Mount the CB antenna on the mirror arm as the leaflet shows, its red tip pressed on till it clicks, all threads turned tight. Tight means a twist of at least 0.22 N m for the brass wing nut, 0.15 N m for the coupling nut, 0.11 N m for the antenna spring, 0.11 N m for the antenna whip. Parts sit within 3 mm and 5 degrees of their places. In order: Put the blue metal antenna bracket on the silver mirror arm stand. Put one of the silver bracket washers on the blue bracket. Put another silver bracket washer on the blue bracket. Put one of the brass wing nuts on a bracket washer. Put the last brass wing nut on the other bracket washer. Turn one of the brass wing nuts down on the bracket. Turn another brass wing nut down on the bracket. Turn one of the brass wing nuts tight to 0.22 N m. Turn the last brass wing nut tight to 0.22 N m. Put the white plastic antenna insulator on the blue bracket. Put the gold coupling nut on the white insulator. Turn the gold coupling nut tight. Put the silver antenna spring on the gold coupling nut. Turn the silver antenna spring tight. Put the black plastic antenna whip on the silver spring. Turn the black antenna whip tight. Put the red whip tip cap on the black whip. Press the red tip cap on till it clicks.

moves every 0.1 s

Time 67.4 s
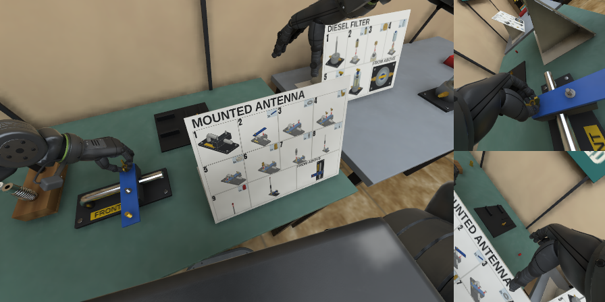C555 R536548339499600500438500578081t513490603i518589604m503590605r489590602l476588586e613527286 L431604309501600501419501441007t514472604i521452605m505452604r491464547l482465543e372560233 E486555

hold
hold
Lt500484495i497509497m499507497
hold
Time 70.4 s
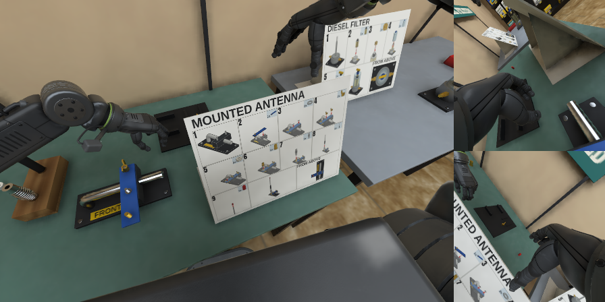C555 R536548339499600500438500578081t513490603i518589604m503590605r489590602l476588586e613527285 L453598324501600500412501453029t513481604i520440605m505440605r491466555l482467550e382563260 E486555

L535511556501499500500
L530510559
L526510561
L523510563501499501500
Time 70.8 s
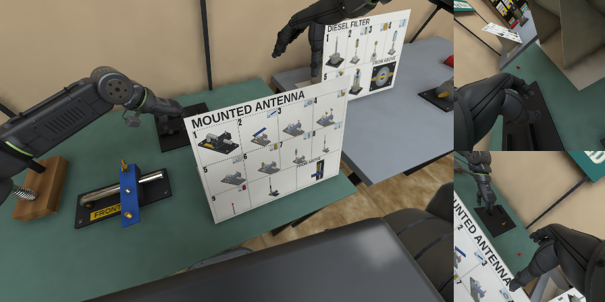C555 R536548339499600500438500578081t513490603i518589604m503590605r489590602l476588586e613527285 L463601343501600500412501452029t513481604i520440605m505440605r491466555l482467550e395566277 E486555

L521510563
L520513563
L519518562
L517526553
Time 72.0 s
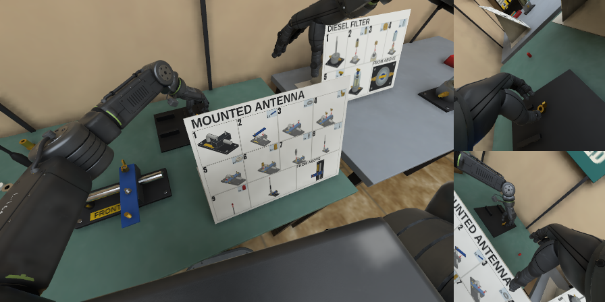C555 R536548339499600500437500578081t513490603i518589604m503590605r489590602l476588586e613527285 L474616374500600500412500452029t513481604i520440605m505440605r491466555l482467550e429569295 E486555

hold
L498499498
hold
hold
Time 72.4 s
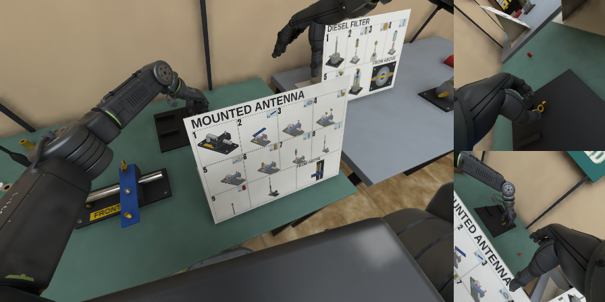C555 R536548339499600500438500578081t513490603i518589604m503590605r489590602l476588586e613527285 L474616374500600501413500452029t513481604i520440605m505440605r491466555l482467550e429569295 E486555

hold
L499506498499499500500
L498512498
L499517498
L499517498
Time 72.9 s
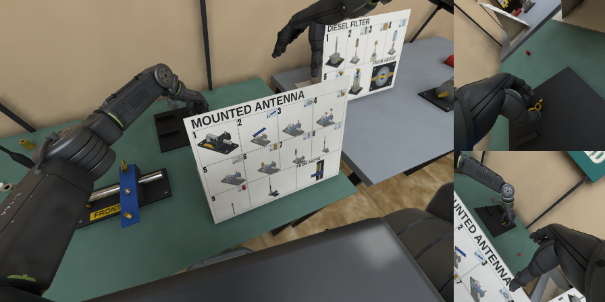C555 R536548339499600500438500578081t513490603i518589604m503590605r489590602l476588586e613527285 L473619374500600500413500451029t513481604i520440605m505440605r491466555l482467550e430570295 E486555

L500514498
L499510498
hold
hold
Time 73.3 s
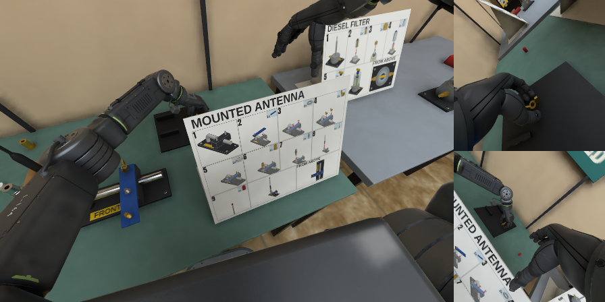C555 R536548339499600500438500578081t513490603i518589604m503590605r489590602l476588586e613527285 L473623374500600500413500451029t513481604i520440605m505440605r491466555l482467550e431572294 E486555

hold
Lt500498500i500503500m500503500
Lt500496500i500505500m500505500
hold
Lt499496500i500505500m500505500
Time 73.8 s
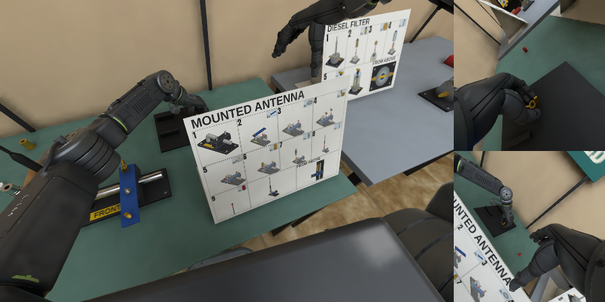C555 R536548339499600500438500578081t513490603i518589604m503590605r489590602l476588586e613527285 L473623374500600500413500451021t513478604i520444605m505445605r491466555l482467550e431572294 E486555

Lt499496500i500505500m500505500
Li500505500m500505500
Lt500497500i500506500m500505500
Lt500496500i500506500m500505500
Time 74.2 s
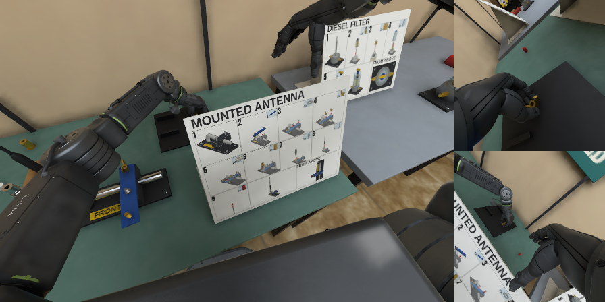C555 R536548339499600500438500578081t513490603i518589604m503590605r489590602l476588586e613527285 L473623374500600500413500451012t512474604i520449606m505450605r491466555l482467550e431572294 E486555

Lt500496500i500506500m500503500
Lt500501500i500506500m500499500
Lt501493498i499503498m500503498
Lt502486495i498506497m500507496r500500498l501500498
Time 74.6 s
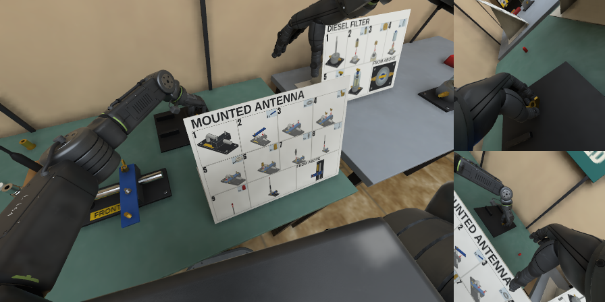C555 R536548339499600500438500578081t513490603i518589604m503590605r489590602l476588586e613527285 L473623374500600500413500451010t512474605i520452606m505451605r491466555l482467550e431572294 E486555

Lt503480493i498507496m499509496
Lt502487496i499505498m500506498r500500497
Lt501488496i499506498l501500498
Lr500500498
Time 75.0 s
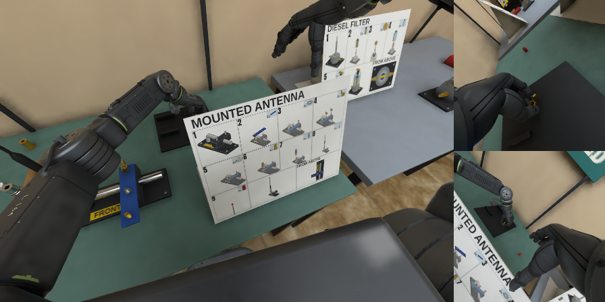C555 R536548339499600500438500578081t513490603i518589604m503590605r489590602l476588586e613527285 L473623374500600500413500451008t514473604i520452605m506452605r491466552l483467547e431572294 E486555

Lr500500498l500500498
hold
Lt500488496i498507497r500500498l500500498
L499492497t500487496r500500498e497494501
L499479496500499500500m499506497r500499498l500499498e490489501
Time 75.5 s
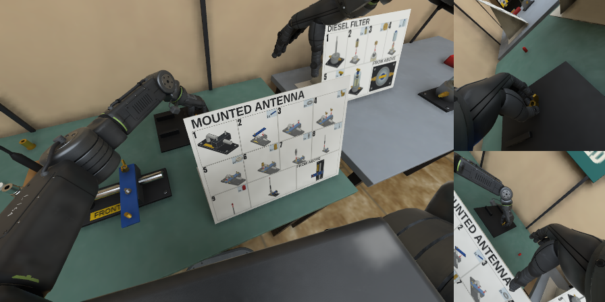C555 R536548339499600500438500578081t513490603i518589604m503590605r489590602l476588586e613527285 L473623374500600500413500451008t514473604i520451605m506452605r492467550l482467545e431572294 E486555

L494467487i499508497r500499498e472487495
L487462471500498500500t500486495e451488486
L480464455500497500500t500485495i498509497m500507497r500499499l500499499
L475469444500496499500t500484494r500499499
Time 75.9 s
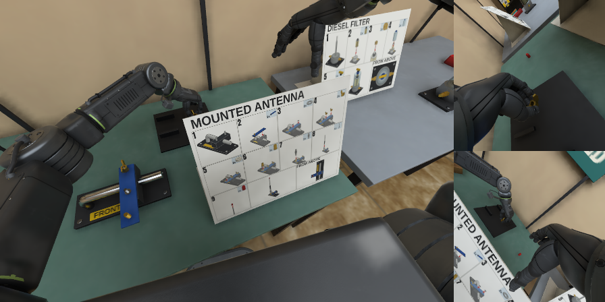C555 R536548339499600499437500578081t513490603i518589604m503590605r489590602l476588586e613527285 L470612368499600500414499449007t513472604i521452605m505453605r492465548l482466543e417568290 E486555

L473474438499496499500
L473477437499496499500r500499499
L473479436499496500500t499484494m499508496l500499500
L473480437499496500500
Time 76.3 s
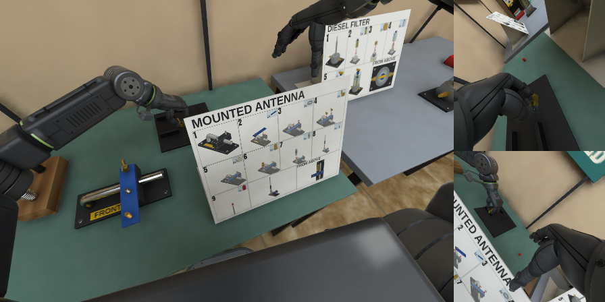C555 R536548339499600500437500578081t513490603i518589604m503590605r489590602l476588586e613528285 L462604348500600501417500445007t513472604i520451605m505452605r492464547l482465543e397566278 E486555

L472482436499496500500
L472483436498496499500e460488450
L472484436498496499500
L472484436499496500500
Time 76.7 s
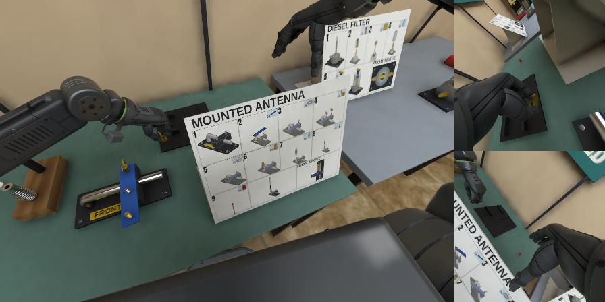C555 R536548339499600499437500578081t513490603i518589604m503590605r489590602l476588586e613528285 L453599328500600501420500441007t513472604i520451605m505452605r492464547l481465543e383563261 E486555

L472486436499496500500
L472487436499496500500
L472491436498496500500
L473495437499497500500
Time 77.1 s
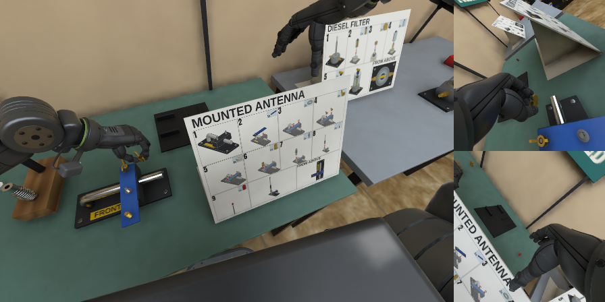C555 R536548339499600499437500578081t513490603i518589604m503590605r489590602l476588586e613527286 L444594308500600501423501437007t513472604i520451605m505452605r492464547l481465543e374558240 E486555

L477504446499497500500
L484514461
L491518477
L496513489
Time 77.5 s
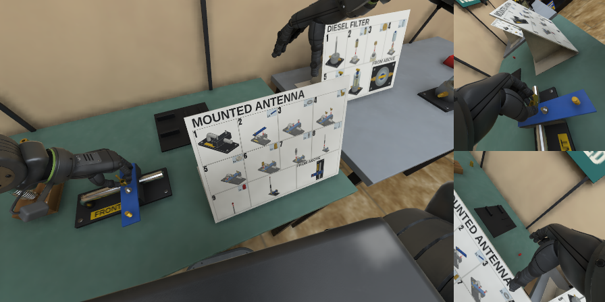C555 R536548339499600500437500578081t513490603i518589604m503590605r489590602l476588586e613527286 L437597294500600501424500435007t513472604i520451605m505452605r492464547l481465543e371555223 E486555

L498506496
hold
Lt499485495
hold
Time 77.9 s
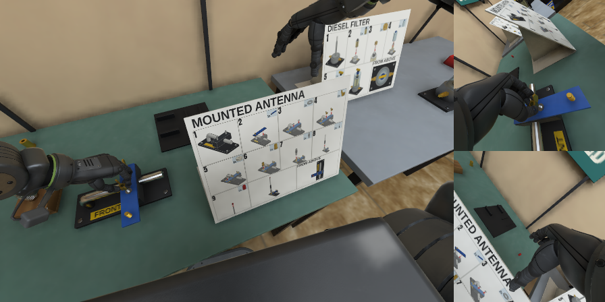C555 R536548339499600500438500578081t513490603i518589604m503590605r489590602l476588586e613527286 L437599293500600500424500435007t512472604i520451605m505452605r492464547l481465543e371555221 E486555

hold
hold
L501500500
hold
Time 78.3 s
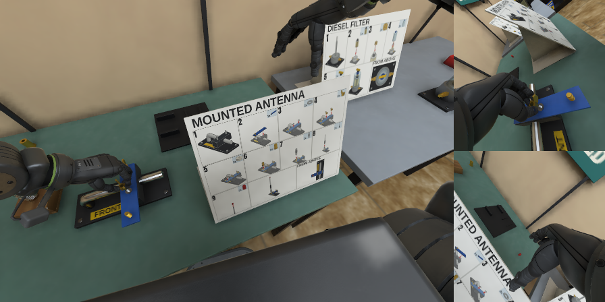C555 R536548339499600500438500578081t513490603i518589604m503590605r489590602l476588586e613527286 L437599293500600500424500435007t512472604i520452605m505452605r492464547l481465543e371555221 E486555

hold
hold
L501502499501500499500
L501504498502500499500
L501506498
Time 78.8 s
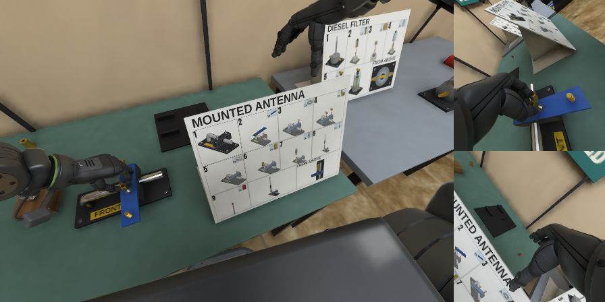C555 R536548339499600500438500578081t513490603i518589604m503590605r489590602l476588586e613527286 L437600293501600501424501435007t512472604i520452605m505452605r492464547l481465543e371555221 E486555

L500506498502500499500
L500506499
L500506499501500500500
L501506499
